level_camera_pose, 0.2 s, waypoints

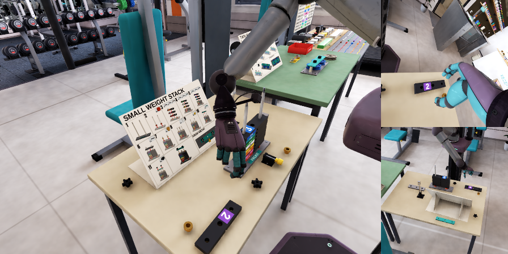R 94 449 463, -10 99 -6, 20 -4 -98, 61, tips 15 9 125, 24 85 125, 7 85 125, -10 40 66, -22 40 59. Base. Camera 640, -3 56 83, 100 5 0
R523612366490599494520496402061t500500500i500500500m500500500r500500500l500500500 B500500500

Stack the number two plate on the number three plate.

R519627357491599491550497413062l501500499
